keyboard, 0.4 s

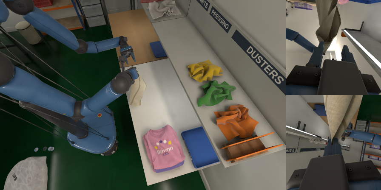R -78 581 507, 12 55 82, -93 34 -10, 3. L -112 733 733, 36 5 -93, 93 -6 35, 47. Base. Camera 1002, -3 86 51, 100 3 0

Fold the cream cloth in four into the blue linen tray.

R> a8 f1 w5 i7 e4 j11 z2 L> a1 f3 s4 k4 e1 j1 z3
